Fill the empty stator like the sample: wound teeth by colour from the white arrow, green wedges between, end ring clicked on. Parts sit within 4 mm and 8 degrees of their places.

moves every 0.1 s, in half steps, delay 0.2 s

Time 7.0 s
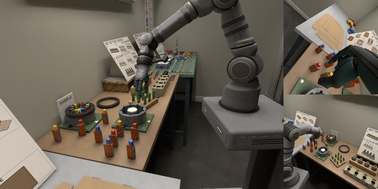C522 R495570414501600500456501410025t513513605i513566605m505536562e573485429

R466570452499498502500
R482548480
hold
hold
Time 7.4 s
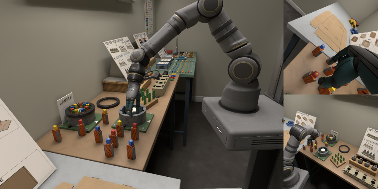C522 R487583402501600500458500409025t513513605i513566605m505536562e560492432

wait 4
R499498502
hold
hold
R502510501t500506500i500495500
R503522502502502501500
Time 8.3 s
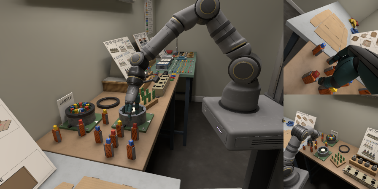C522 R486585402500600500457500410025t513513605i513566605m505536562e558494433

R503538502t500506500i500495500
R502546501t500505500i500495500
R502548501t500505500i500495500
R500544500t500505500i500495500
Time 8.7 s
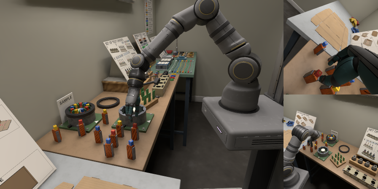C522 R486588402500600500457500410018t513518605i513561605m505536562e557494434

R500528500t500505500i500495500
R499514502t499505500i500495500
Rt499505500i500495500
Rt500505500i501495500
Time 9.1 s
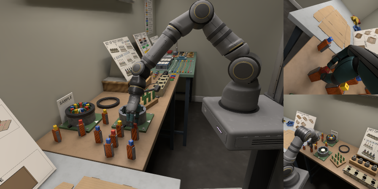C522 R487596402500600501457500410008t513525605i513555605m505536562e554498436

Rt500506500i500495500
Rt500501500i500495500
Rt500504499i500497499
Rt501508497i501493497m500500498
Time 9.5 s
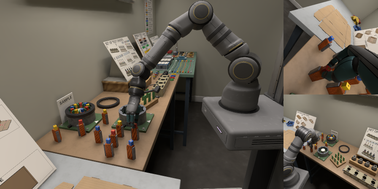C522 R487596402500600501457501410002t513529605i513550606m505536562e554498436

R500500500t502514495i502490496m500500497
R500498500t501512495
R500494500t501512496i502489496m500500497
R500486500m500500497
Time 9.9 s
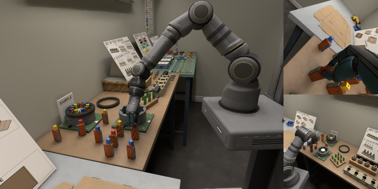C522 R487596402500600501457501410001t513529605i513549605m505536561e554498436

R500466500
R500444500
R500416500m500500497
R500398500500502500500
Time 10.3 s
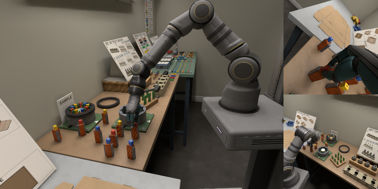C522 R487594402500600501457501410001t513530604i514549605m505537557e555497436

R501386505500510500500
R502386508500522500500m500501498
R503410518498542499500
R505442524498560499500
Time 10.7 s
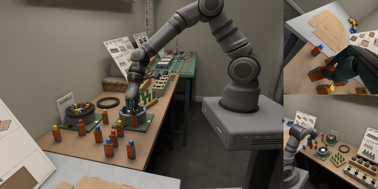C522 R487577402500600501454501411001t513530604i514549605m506537555e565489429

R505474531497574501500
R504490533500580500500
R504496533500582500500
R504498533500582500500
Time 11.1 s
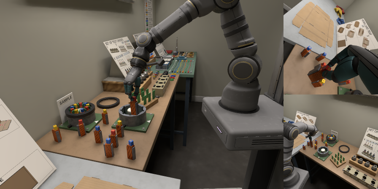C522 R487567405500600500431500428001t513530604i514549605m506538553e572484424

R504498533500582500500
R506500534500580500500
R505498531500578500500
R503498530500574500500
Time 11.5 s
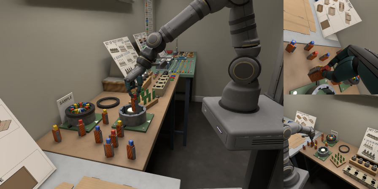C522 R488567411500600500406500467001t513530604i514549605m506538553e580481418

R502498529499574502500
R501498531501576503500
R502496532501578503500
R501496533502582501500
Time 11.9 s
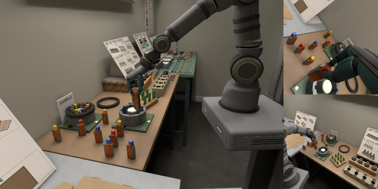C522 R489567416501600500400501510001t513530604i514549605m506538553e583481415

R502496536502582501500
R503496534502584501500
R503496534501582503500
R504498533499582502500
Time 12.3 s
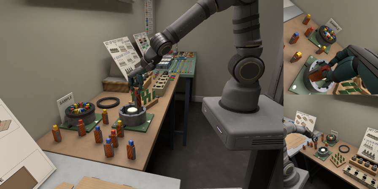C522 R490567422500600500418500557001t513530604i514549605m506538553e580481414

R504498533500582500500
R504500533500582500500
R504498533500582500500
R504500533500582500500
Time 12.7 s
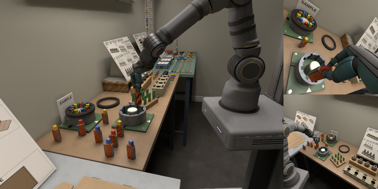C522 R491567426500600500448500586001t513530604i514549605m506538553e575482414

R504498533500582500500
R504500533500580500500
R504510528500570500500
R503528523500554500500
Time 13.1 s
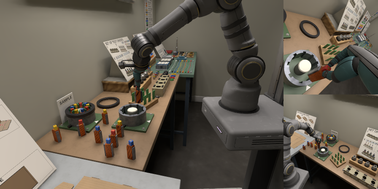C522 R491567432499600500494500600001t513530604i514549605m506538553e566486415

R502532513501534498500
R500522507
hold
hold
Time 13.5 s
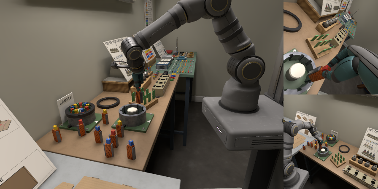C522 R492570436500600500528500596001t513530604i514549605m506538553e558490415

hold
R500512500502504497500
R499526497503508495500
R499540497503508495500
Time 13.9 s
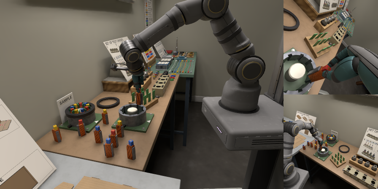C522 R492572436500600500531499595001t513530604i514549605m506538553e557491415

R499546497
R500550500t502511496m500500499
R502552501
R502560501e475522506
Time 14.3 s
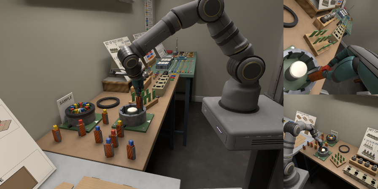C522 R492577435503600502534497594001t513530604i514549605m506538553e553494415

R500564500
R499560502
R499548502
R500528500
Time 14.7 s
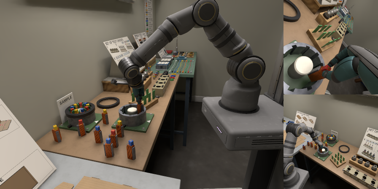C522 R492588435503600502534497594001t513530604i514549605m506538552e548499416

hold
hold
hold
Rt502508498i501492497
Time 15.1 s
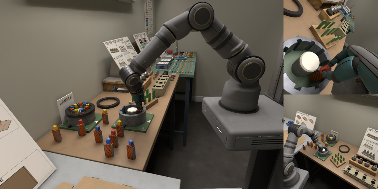C522 R492593435503600502534497594001t513530604i514549605m506538552e547500416

R499496502t500503499i500497499
R498478499t500499500i500501500
R498458492500498500500t500499500i500501500
R495440465500488500500t500498500i500502500
R492438430500478500500t500497500i500502500
R486454394500464500500t500493500i500506500m500500502
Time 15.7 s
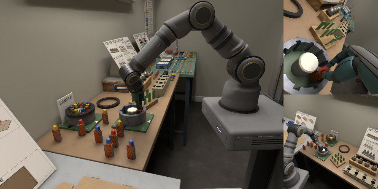C522 R492590435503600502534497594003t513528604i513551606m506538552e548499415

R483476367500454500500t500491500i500508500m500499506
R481492354499442502500m500500505
R481500354497434501500m500500505e507498465
R484500365497428501500m500500505
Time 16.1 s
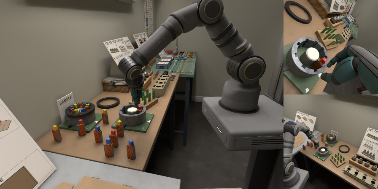C522 R490582420502600502517497598011t513523604i513556605m506537555e552495410

R486500378497424501500
R485500391497422501500
R486500399497424501500
R487508404497426501500
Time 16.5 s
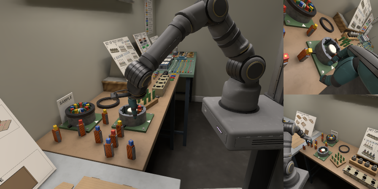C522 R486582395501600502472498596017t512519604i513560605m506537561e554495404

R488516414497432501500
R492534435497450501500
R496544463498468499500
R497538485
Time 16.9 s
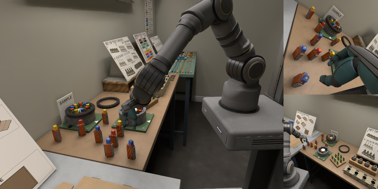C522 R484583380500600501439499579017t512518604i513560605m506537562e555494401

hold
hold
hold
hold
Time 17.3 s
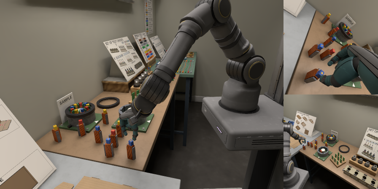C522 R484589375500600501428500570017t512518604i513560605m506537562e553496400

R502514501497502501500t500505500i499495500
R503528502
R503538502t500505500i500495500
R502536501t500504500i500494500
Rt500504500i501494500
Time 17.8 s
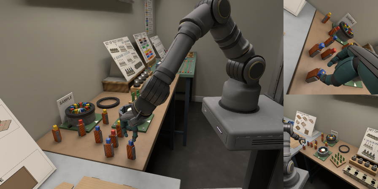C522 R484591375500600500429500570013t513522604i512557606m506537562e552497399

R500512500t500504500i501494500
Rt500504500i501494500
R501500503t500501500i500497500
Rt501504499i501495498
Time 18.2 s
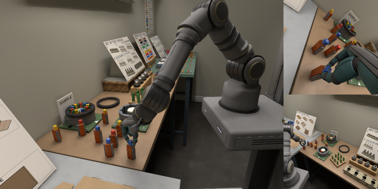C522 R484596375500600500429500570005t513526605i513551606m506537562e550499398

Rt501509497i501491496m500500498
R499494502t502512496i502490496m500500497
R499486502
R499468502i502489497m500500497
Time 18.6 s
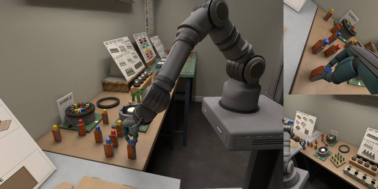C522 R484596375500600500429500570004t513526605i513549605m506537561e550499398

R499448502t501511497i501489496
R501424503m500500497e527472521
R501404503e534466525
R500390507500502500500
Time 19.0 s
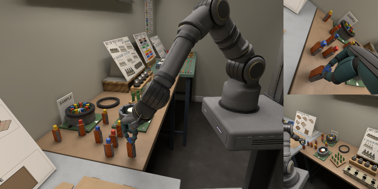C522 R484592375500600500429500570003t513527604i514549606m506537558e552497399

R500388519500508500500m500500498
R502408552500526500500
R502434592500546500500
R505464626500564500500m500501498
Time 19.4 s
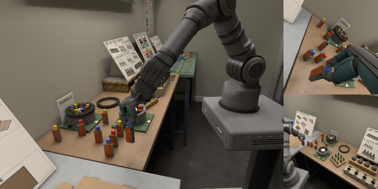C522 R484576376500600500430500571003t513527604i513548605m506537556e558491403

R504484642500572500500
R505494649501576498500
R506498652501576498500
R505500654501576498500
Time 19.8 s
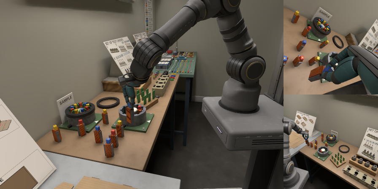C522 R485567396499600499460500591004t513527604i513548605m506538553e562488408

R506500652500576500500
R506500652500576500500
R505502649500576500500e464524541
R506512636500568500500e458530543
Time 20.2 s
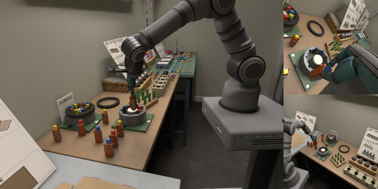C522 R486567418500600500497500600004t513527604i513548605m506538553e559490411

R504528616500558500500
R503544578500540500500
R503552546501522498500
R500540519500510500500
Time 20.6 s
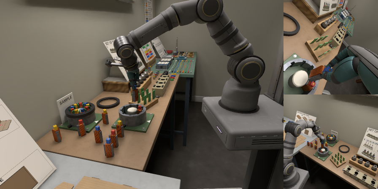C522 R487569441500600499537501593004t513527604i513548605m506538553e553494418

hold
hold
R500500500
hold
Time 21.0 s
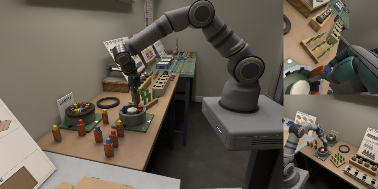C522 R487577447500600499547501588004t513527604i513548605m506538553e549498420

hold
hold
R500508500502498497500
R499520502505498496500
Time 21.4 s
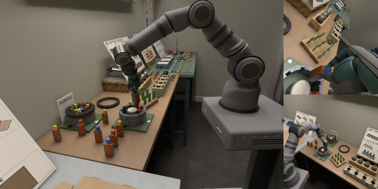C522 R487577447500600499547501588004t513527604i513548605m506538553e549498420

R499534502
R499546502
R500556500
R500564500
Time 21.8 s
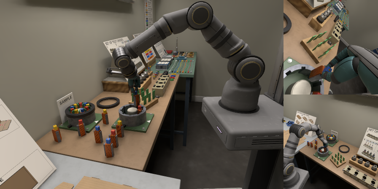C522 R487580447502600501546498589004t513527604i513548605m506538553e547499420

R500558500
R502546501
R502526501
hold
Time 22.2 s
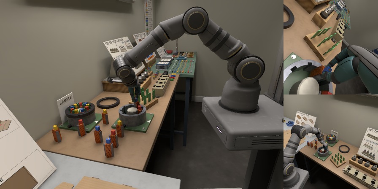C522 R487590447502600501546498589004t513527604i513548605m506538553e544503420

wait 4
R500500500
hold
hold
Rt501506498i501495498
R500494500t500499500i500499500
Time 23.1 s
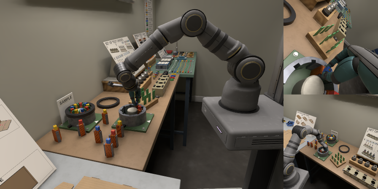C522 R487593447501600501546498589004t513527604i513549605m506538553e543505420

R501478498500498500500i500501500
R498456492500496500500t500498500i500501500
R490440466499490502500t500498500i500502500
R477436433501484503500t500497500i500502500
R466454396501476505500t500492500i499510500m500499503
